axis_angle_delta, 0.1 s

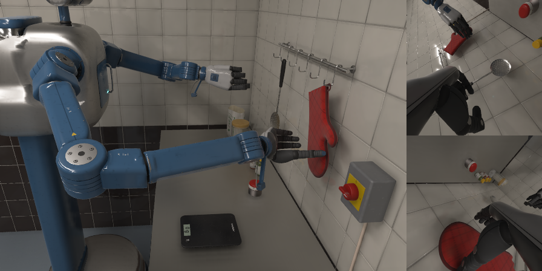R 927 -458 348, 100 4 -4, -5 92 -40, 136, tips 21 -16 175, 30 149 177, 5 149 178, -18 150 173, -40 147 146. L 822 53 451, 92 38 -14, -38 92 -1, 23, tips 24 -35 154, 24 -98 156, 9 -62 106, -14 -58 93, -30 -56 84. Camera 488 -1302 804, 9 90 -42, 100 -9 2

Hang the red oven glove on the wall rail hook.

right position: -1.0 0.1 0.1; rotation: -0.08 -0.20 0.98 0.1; gripper: 13.6; thumb: 0.0 0.0 0.0; index: 0.0 0.0 0.1; middle: 0.0 0.0 0.0; ring: 0.0 0.0 0.0; little: 0.0 0.0 0.0
left position: 0.0 0.0 0.0; thumb: 0.0 0.0 0.0; index: 0.0 0.1 0.0; middle: 0.0 0.0 -0.1; ring: 0.0 0.0 -0.1; little: 0.0 0.0 0.0
